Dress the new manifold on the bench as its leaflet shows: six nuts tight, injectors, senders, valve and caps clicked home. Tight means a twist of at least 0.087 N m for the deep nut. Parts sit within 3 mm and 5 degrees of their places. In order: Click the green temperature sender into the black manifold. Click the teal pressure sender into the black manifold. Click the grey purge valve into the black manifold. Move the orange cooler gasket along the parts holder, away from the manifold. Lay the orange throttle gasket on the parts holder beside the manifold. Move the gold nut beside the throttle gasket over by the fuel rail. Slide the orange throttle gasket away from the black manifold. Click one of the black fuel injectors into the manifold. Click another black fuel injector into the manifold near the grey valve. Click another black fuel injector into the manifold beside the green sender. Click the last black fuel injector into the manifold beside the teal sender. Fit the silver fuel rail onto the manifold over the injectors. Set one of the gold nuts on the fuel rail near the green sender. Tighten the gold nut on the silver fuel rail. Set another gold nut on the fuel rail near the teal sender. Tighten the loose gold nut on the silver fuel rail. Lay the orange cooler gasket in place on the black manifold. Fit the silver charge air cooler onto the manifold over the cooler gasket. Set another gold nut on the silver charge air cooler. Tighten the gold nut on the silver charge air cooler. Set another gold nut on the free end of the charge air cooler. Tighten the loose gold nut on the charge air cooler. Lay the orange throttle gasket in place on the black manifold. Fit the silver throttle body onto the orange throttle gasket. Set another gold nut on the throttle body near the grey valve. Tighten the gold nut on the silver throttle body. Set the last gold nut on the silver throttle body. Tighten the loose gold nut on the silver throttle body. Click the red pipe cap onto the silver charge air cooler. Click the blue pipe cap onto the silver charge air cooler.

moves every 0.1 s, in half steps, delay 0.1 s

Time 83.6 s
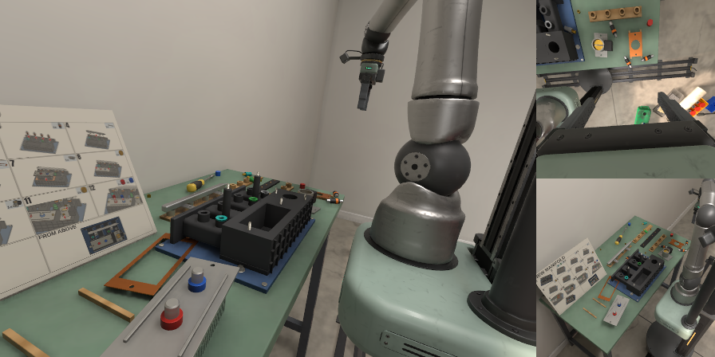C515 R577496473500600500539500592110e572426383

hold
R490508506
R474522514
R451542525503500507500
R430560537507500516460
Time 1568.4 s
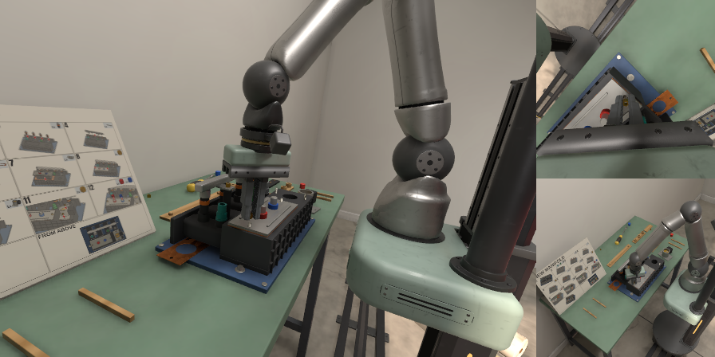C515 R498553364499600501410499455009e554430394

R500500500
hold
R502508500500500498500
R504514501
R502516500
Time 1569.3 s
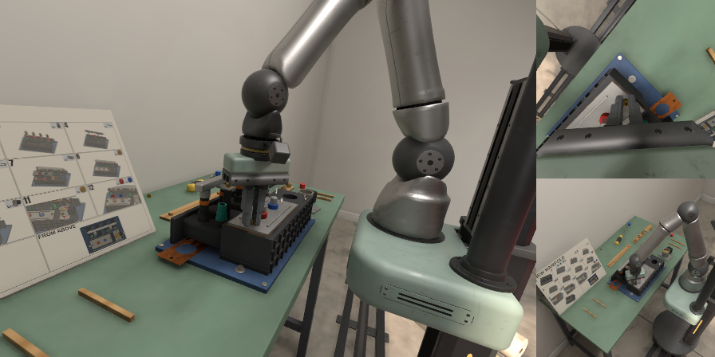C515 R498557364500600501410500456009e551431394

hold
R500502500500506500500
R498502500500536500500
R498502500500570500500
R496502499500594500500
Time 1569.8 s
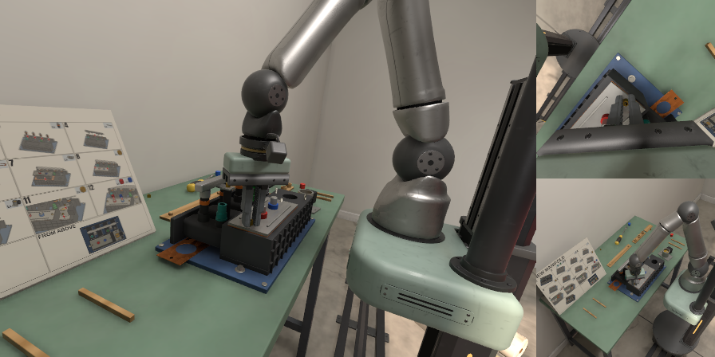C515 R498557364500600501406500466009e551431394

R496502501500606500500
R496502501500610500500
R495502503500610500500
R497502503500610500500
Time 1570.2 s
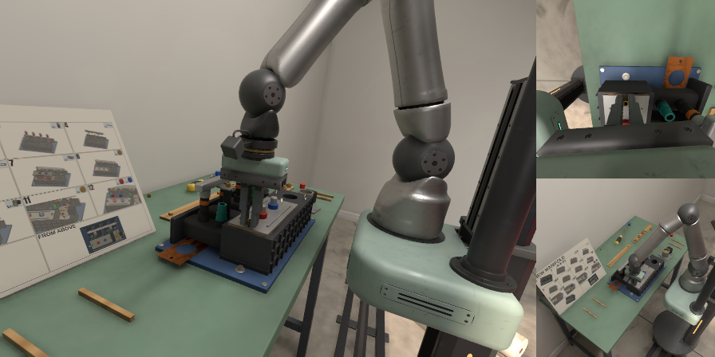C515 R498557364501600501408500540009e552431390

R497502503502610500500
R497502503502610500500
R497502505500610500500
R499502506500610502500
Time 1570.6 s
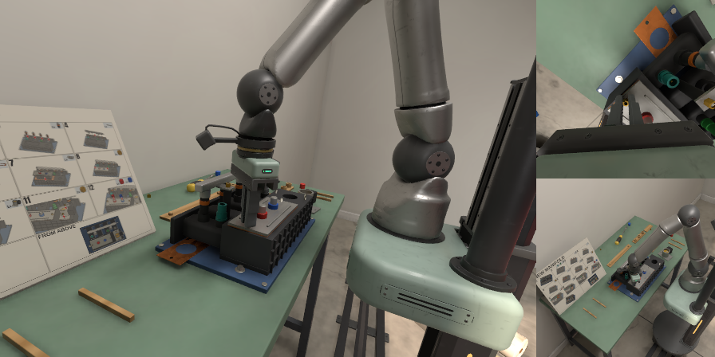C515 R497557365501600501466500594009e553431387

R499502506502610500500
R501502504502610500500
R501502504502610500500
R501502504500610500500
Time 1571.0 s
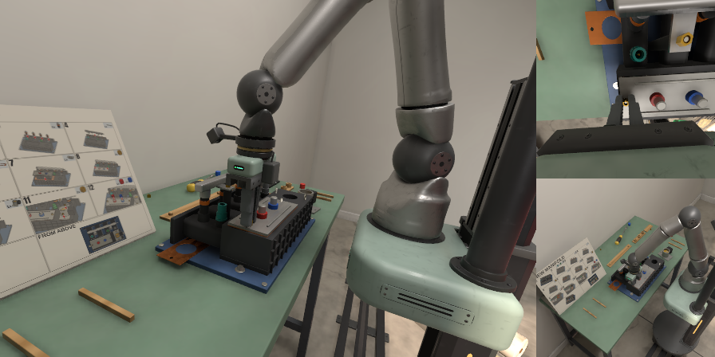C515 R497557365501600500546499589009e554431384

R503502505500610500500
R503502503502610500500
R503502503502610500500
R503502503502610500500
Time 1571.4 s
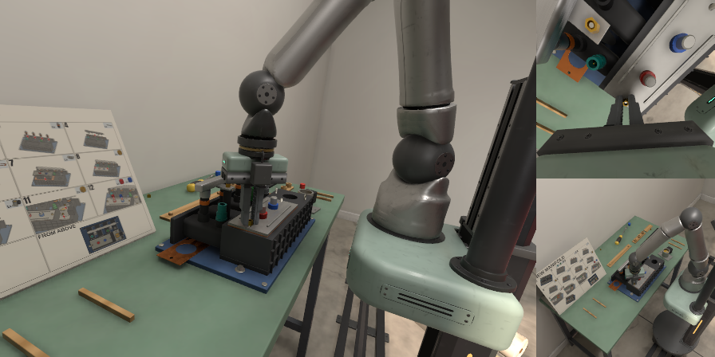C515 R498557366501600499597499526009e555430381

R504502501502610500500
R504502501502610500500
R504502501500608500500
R502502499500594500500
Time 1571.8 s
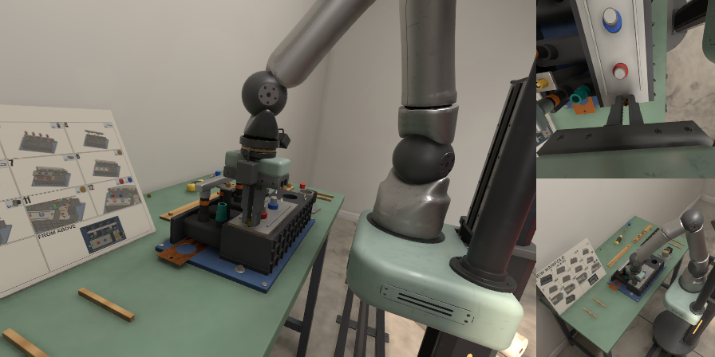C515 R499557366500600500585500447009e557430378

R502502500502572500510
R502502500500542500506
hold
hold
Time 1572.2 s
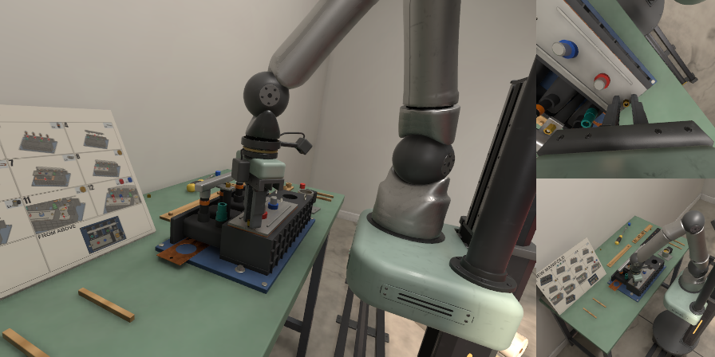C515 R499557365500600500545500411015e558430376

R498500500
R495500497
R493498496502494499500
R497498497502462499500
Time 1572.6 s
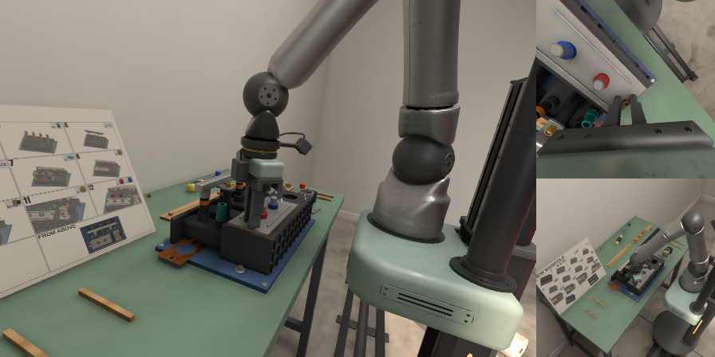C515 R499557365500600499545500411015e557430376

R500500500500424500500
R500502500498402500500
R500500500500390500500
R500500500500386500500
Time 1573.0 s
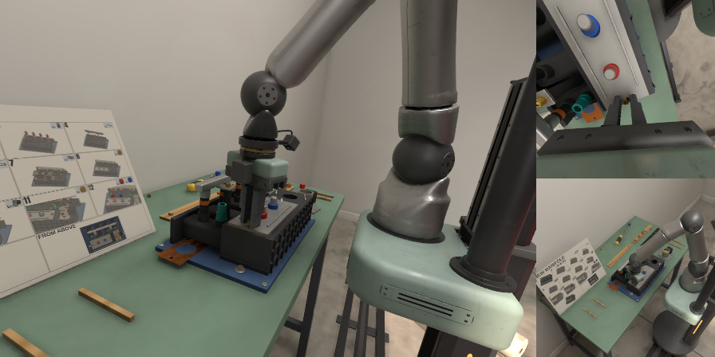C515 R498557365500600500581500442015e556431377

R500500500500386500500
R500500500500386500500
R500500500500384500500
R500500500500384498500
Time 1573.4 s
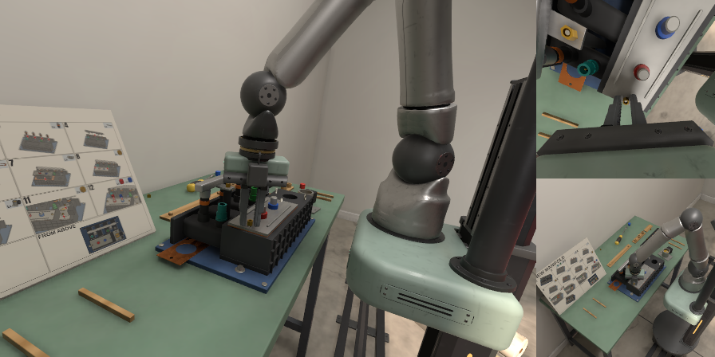C515 R498557365500600500597500525015e556430381

R500500500500386498500
R500500500500386500500
R500500500498386500500
R500500500500384500500
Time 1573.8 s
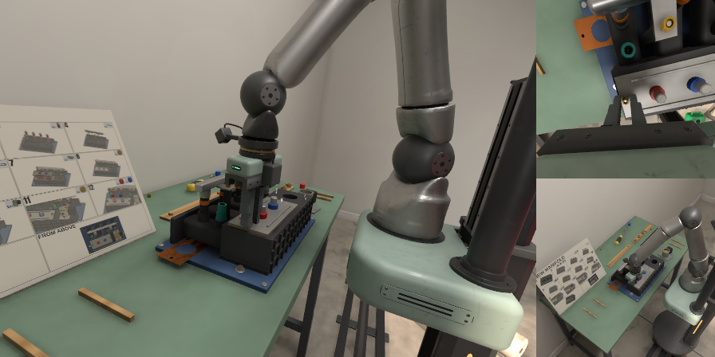C515 R498557365500600501543500590015e555430384

R500500500500386500500
R500500500500386498500
R500500502500386498500
R500500500500386500500
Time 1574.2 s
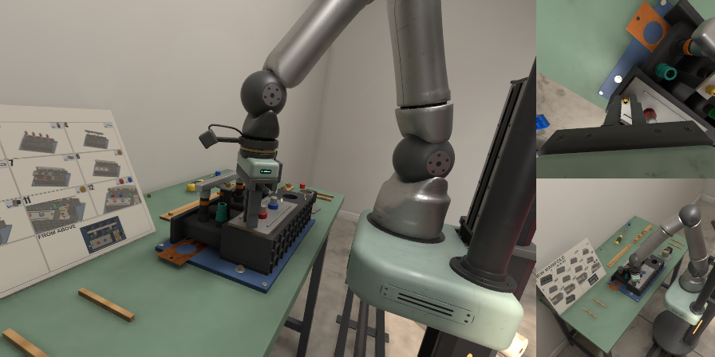C515 R498557365500600500459500591015e553431387

R500500500500384500500
R500502500500384500500
R500500500498386500500
R500500500500386500500
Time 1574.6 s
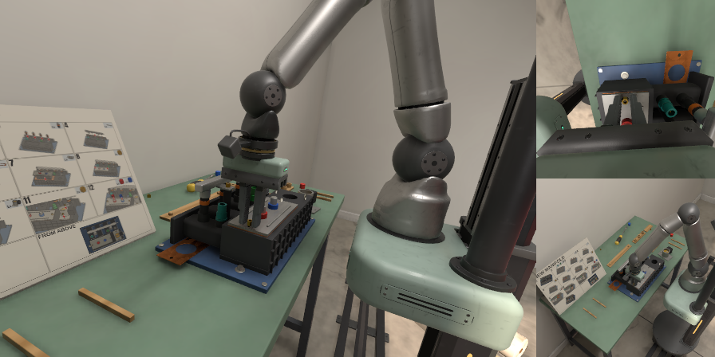C515 R498557365500600500404500527015e552431391

R500500500500386500500
R500500500500386500500
R500500500500386500500
R500500500500384500500
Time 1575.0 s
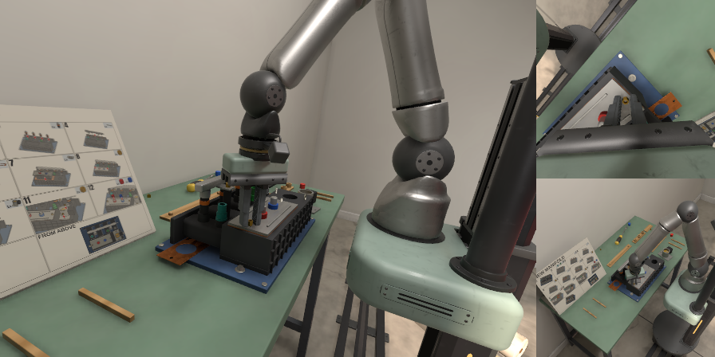C515 R498557365500600500417500444015e551432396

R500500500500384500500
R500500500500386498500
R500500500500390498500
R500500500498404500500e492508525
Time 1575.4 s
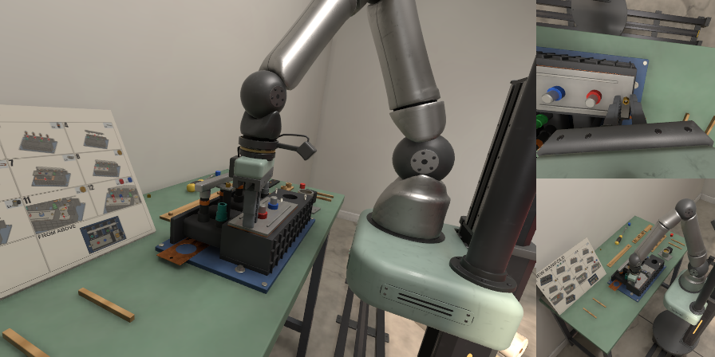C515 R498557365500600501490501400015e548433402

R502500500498426500485
R500500498500458500500
R500502500500486500500
hold
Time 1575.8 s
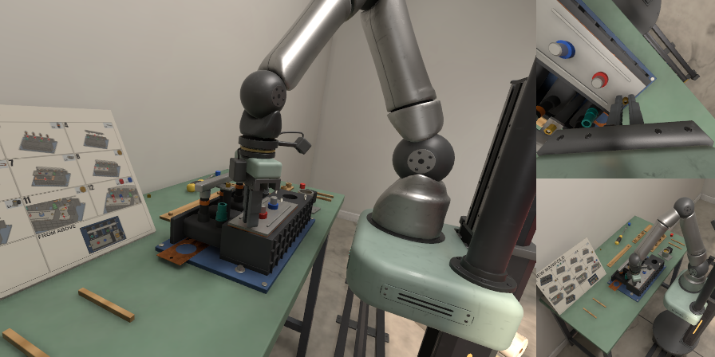C515 R498557365501600500544500410009e547435407

hold
hold
R498502500500540500500
R498502500500580500500
R500502500502602500500
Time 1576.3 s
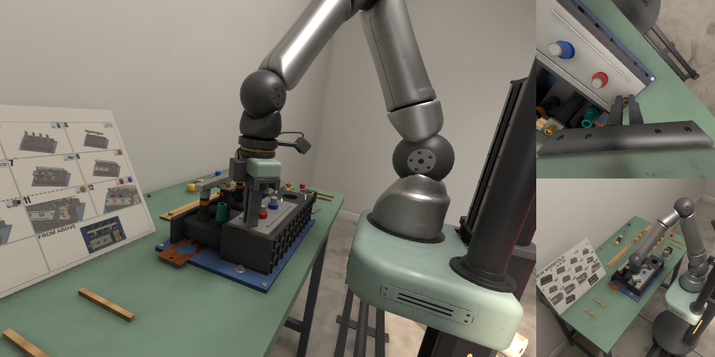C515 R498557365501600500535500406009e547434406

R500502502502612500500
R500502502502616500500
R500502502502616500500
R500502502502616500500
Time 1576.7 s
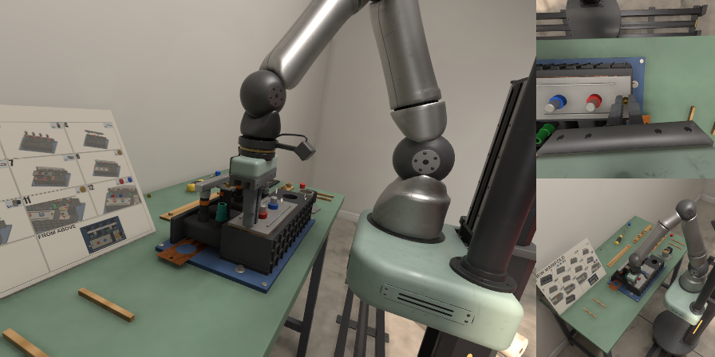C515 R498557365501600500456500410009e550432399

R500502502502616500500
R500502502502616500500
R500502502500616500500
R500502502500616500500
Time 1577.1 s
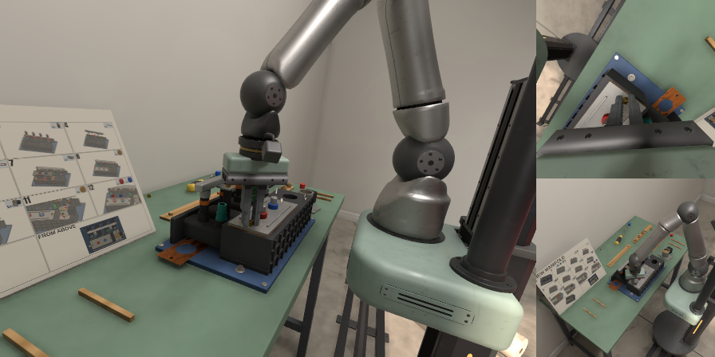C515 R498557365500600500403500476009e551431394

R500502502502616500500
R500502502502616500500
R500502502500614500500
R500502502500614500500
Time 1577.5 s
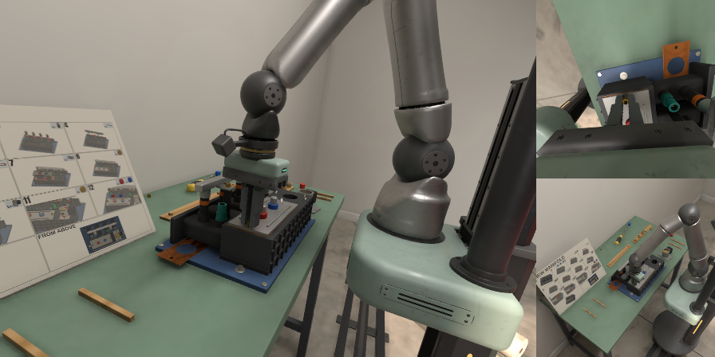C515 R498557365500600500419500559009e553431389

R500502502500614500500
R500502502500616500500
R500502502502616500500
R500502502502614500500
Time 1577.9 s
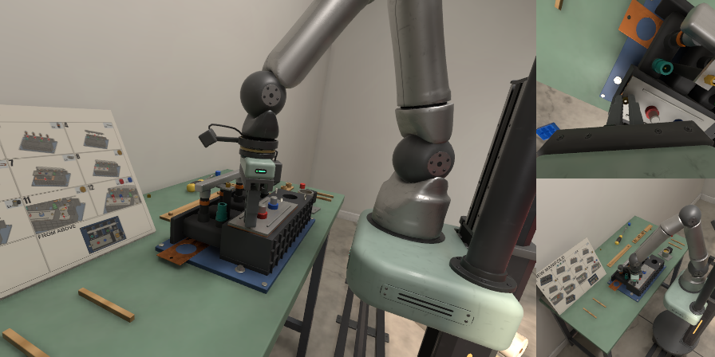C515 R498557365500600500493500600009e554431386

R500502500500614500500
R500502500500614500500
R500502500500616500500
R500502500500616500500
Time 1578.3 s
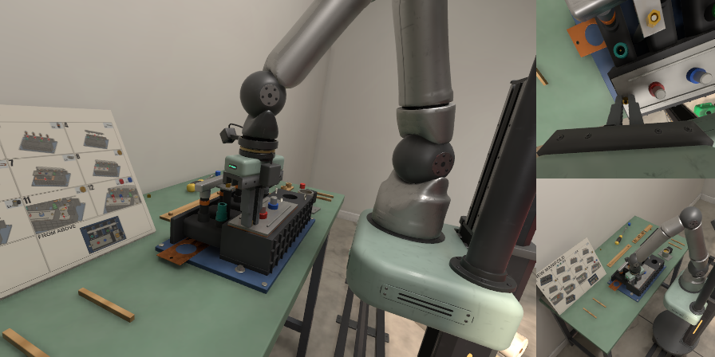C515 R498557365500600500572500570009e555430382

R500502500500614500500
R500502500500614500500
R500502500500614500500
R500502500502614500500
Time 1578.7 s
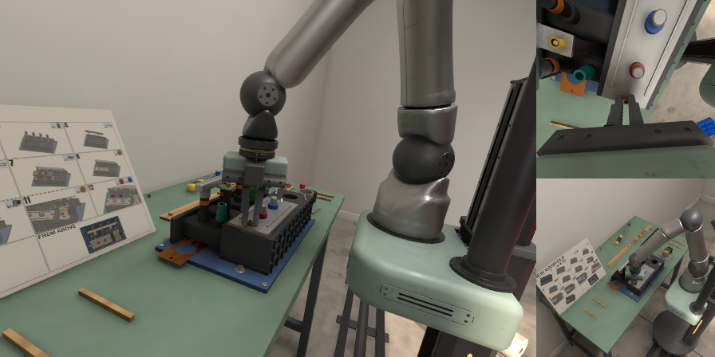C515 R498557365500600500599500490009e556431379

R500502500502612500500
R500502500500598500500
R500502500500576500510
R498502500500542500506
